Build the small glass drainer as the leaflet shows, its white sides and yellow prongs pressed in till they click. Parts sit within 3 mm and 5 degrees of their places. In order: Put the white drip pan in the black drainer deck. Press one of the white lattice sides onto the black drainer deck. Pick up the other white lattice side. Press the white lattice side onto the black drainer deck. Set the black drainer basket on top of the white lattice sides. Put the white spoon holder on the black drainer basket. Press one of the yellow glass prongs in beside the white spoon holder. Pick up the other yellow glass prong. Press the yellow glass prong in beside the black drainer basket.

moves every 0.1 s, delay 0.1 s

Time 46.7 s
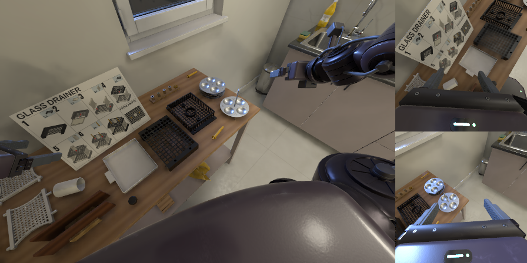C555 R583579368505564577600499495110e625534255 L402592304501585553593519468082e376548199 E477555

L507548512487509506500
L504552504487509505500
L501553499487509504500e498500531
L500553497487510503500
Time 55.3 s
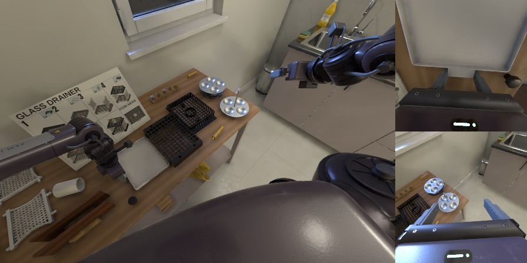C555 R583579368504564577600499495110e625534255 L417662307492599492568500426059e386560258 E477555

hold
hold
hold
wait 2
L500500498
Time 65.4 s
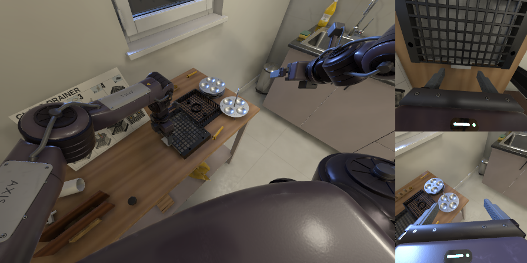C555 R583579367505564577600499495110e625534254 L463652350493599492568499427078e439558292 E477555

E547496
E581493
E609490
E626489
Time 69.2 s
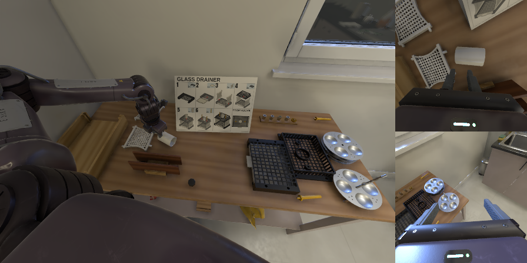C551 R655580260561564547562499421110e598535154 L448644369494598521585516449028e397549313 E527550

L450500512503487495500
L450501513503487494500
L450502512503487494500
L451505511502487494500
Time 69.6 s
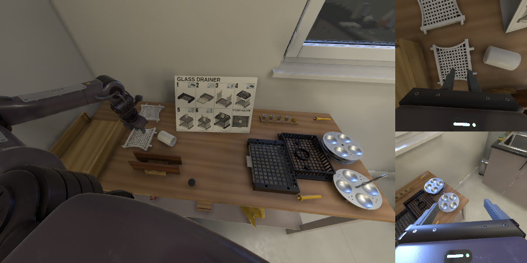C551 R655580260561564547562499421110e598535154 L425645375498597524594509468028e388554300 E527550

L455510511502488493500
L461515509501489494500
L475518505501491496500
L490516503501494497500
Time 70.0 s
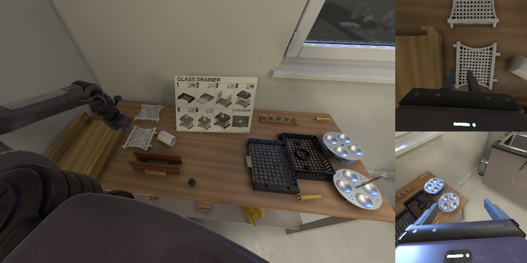C551 R655579260561563547562499421110e598535154 L409651379503597525599501484028e386555296 E527550

L497509500
hold
hold
hold
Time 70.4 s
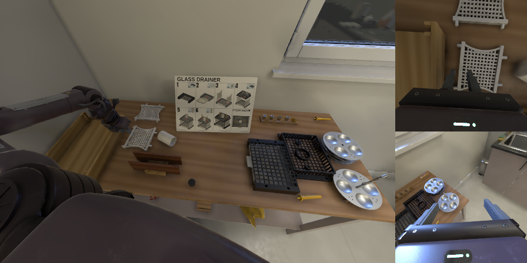C551 R655580260561564547561499421110e598535154 L408654379504597526599500486028e386555296 E527550

hold
hold
L501499499
L502499499
hold
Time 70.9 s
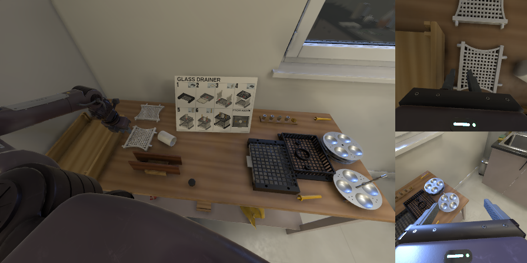C551 R655579260561564547561499421110e598535154 L409654379504597526599500486028e386555296 E527550

hold
hold
L500506502
L500513505
L501517506
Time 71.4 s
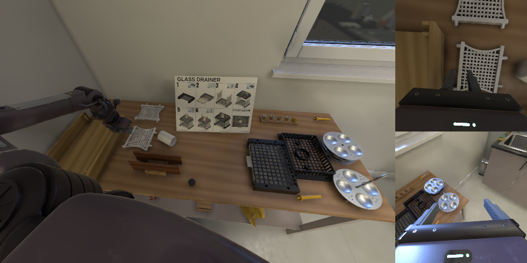C551 R655579260561564547561499421110e598535154 L409657381504597526599500486028e388555299 E527550

L501518506
L500516504
L500512502
L500505500
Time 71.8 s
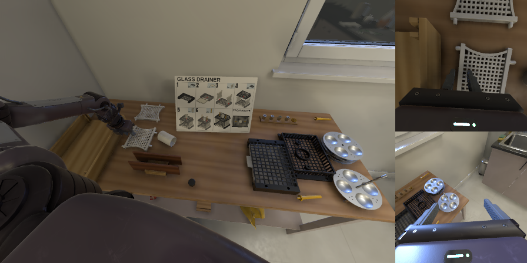C551 R655580260561564547561499421110e598535154 L409664383504597525599500486028e391554305 E527550

hold
L500500499
L500500499500501500472
hold
L500501500500500500500
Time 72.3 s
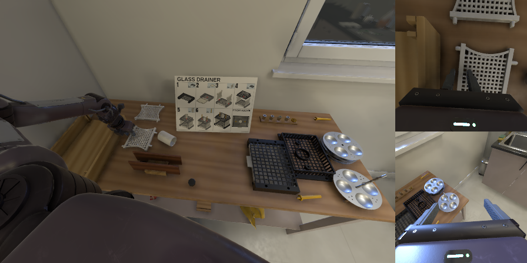C551 R655580260561564547561499421110e598535154 L409664383504597526599500485028e391554305 E527550

hold
hold
hold
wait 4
L500494499
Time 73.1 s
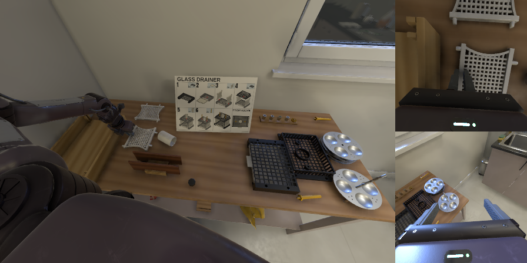C551 R655580260561564547561499421110e598535154 L409664383504597526599500485011e391554306 E527550

L500486499
L500476499
L500471498
L500474499
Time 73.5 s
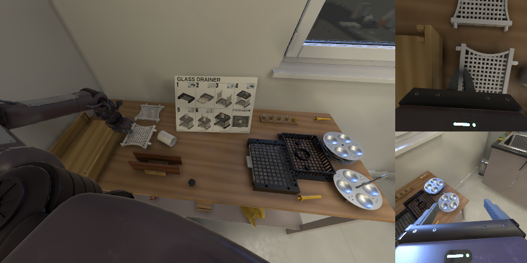C551 R655579260561564547561499421110e598535154 L409656383504597526599500485011e389554300 E527550

L500482499
L500491499
L501497500
hold
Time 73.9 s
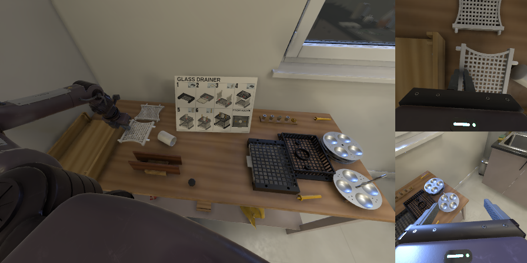C551 R655579260561564547561499421110e598535154 L409651383504597526599500485011e388554299 E527550

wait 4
L500499498
hold
hold
hold
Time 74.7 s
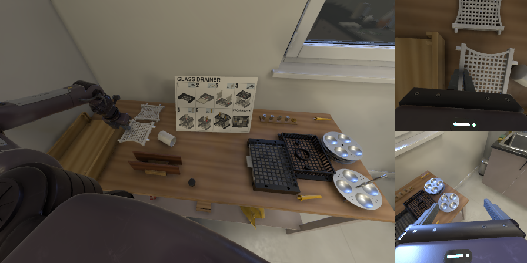C551 R655579260561564547561499421110e598535154 L409651383504597526599500485011e388555299 E527550

L500490499
L501479499
L503467499
L506458498
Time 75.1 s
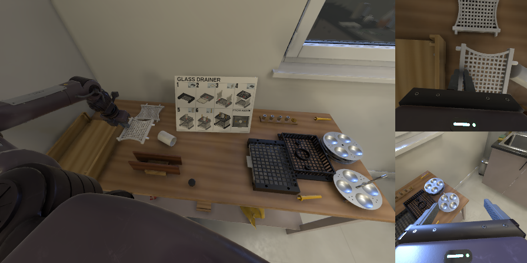C551 R655579260561564547561499421110e598535154 L409643383504597526599500485011e387555297 E527550

L513455497
L521456496
L531462496
L538470495
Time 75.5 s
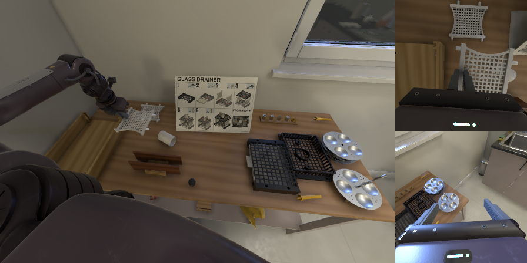C551 R655579260561563547561499421110e598535154 L418625382504597526599500485011e387554297 E527550

L541479494502503500500
L542487494505507500500
L541492495508510501500
L540496496511513502500
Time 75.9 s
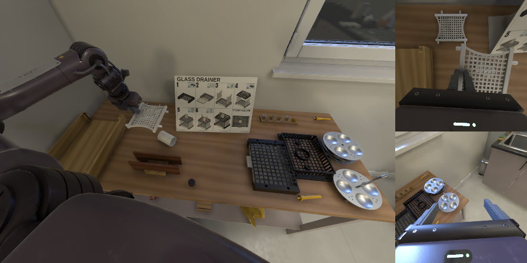C551 R655580260561564547561499421110e598535154 L436618380505595532597503477011e388553300 E527550

L540497497512514503500
L540497497512514503500
L541498497512514503500
L541498496512514504500
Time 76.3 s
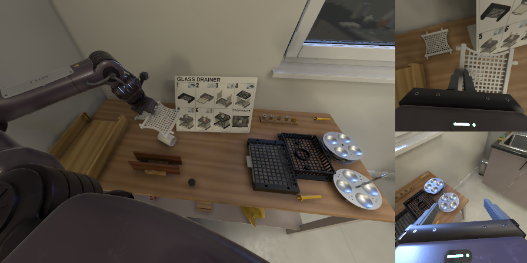C551 R655580260561564547561499421110e598535154 L454617379509587548590514458011e389552302 E527550

L540498496512513504500
L540497496512513504500
L540497496513513505500
L540497496513512506500e518493522
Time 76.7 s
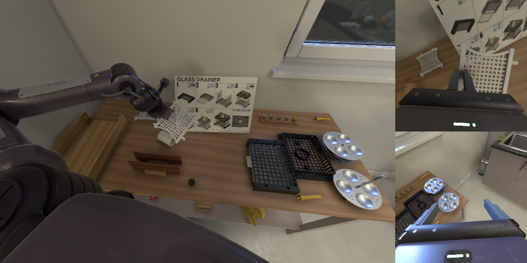C551 R655580260561564547561499421110e598535154 L472617377513578561578530445011e393551309 E527550

L540497496513512506500e520491525
L541496496513512506500e523493525
L541497495513511506500
L540497495513510507500
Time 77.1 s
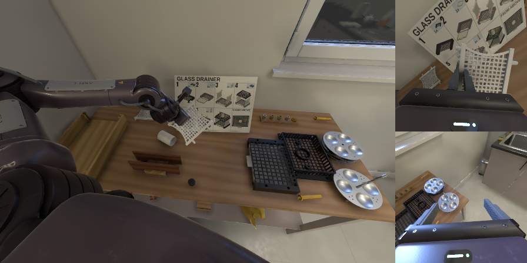C551 R655579260561564547561499421110e598535154 L491615376518566573564548440011e404548320 E527550

L540497496514510507500
L541497496514510507500
L541497495514510508500
L541496495514509508500
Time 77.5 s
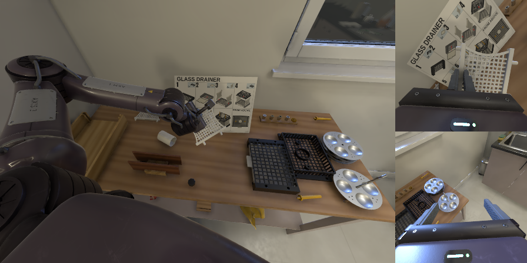C551 R655579260561564547561499421110e597535154 L509614374523552582548568444011e420547331 E527550

L540496495514508508500
L540496495514508508500
L541496495515508508500
L541496494515507509500
